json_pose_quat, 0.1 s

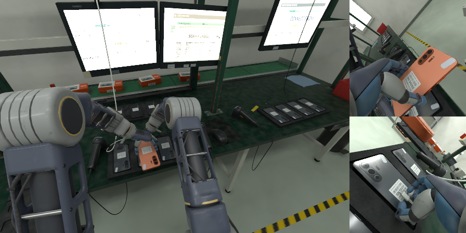R 749 -46 778, -11 1 -99, -4 100 1, 17, tips 14 19 91, 14 60 92, 5 37 62, -8 33 55. L 625 -48 896, -7 -2 -100, -3 100 -2, 71, tips 13 1 105, 18 -82 106, 3 -82 105, -10 -82 103. Camera 145 -26 1446, 75 -24 -61, -30 -95 0
{"right": {"position": [0.749, -0.046, 0.778], "rotation": [0.053, 0.021, -0.998, -0.006], "gripper": 0.017, "thumb": [0.014, 0.019, 0.091], "index": [0.014, 0.060, 0.092], "middle": [0.005, 0.037, 0.062], "ring": [-0.008, 0.033, 0.055]}, "left": {"position": [0.625, -0.048, 0.896], "rotation": [0.034, 0.015, -0.999, 0.008], "gripper": 0.071, "thumb": [0.013, 0.001, 0.105], "index": [0.018, -0.082, 0.106], "middle": [0.003, -0.082, 0.105], "ring": [-0.010, -0.082, 0.103]}}

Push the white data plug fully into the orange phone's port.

{"right": {"position": [0.749, -0.046, 0.775]}, "left": {"position": [0.624, -0.047, 0.897], "gripper": 0.056, "thumb": [0.013, -0.025, 0.104], "index": [0.017, -0.069, 0.108], "middle": [0.003, -0.072, 0.105], "ring": [-0.011, -0.078, 0.103]}}
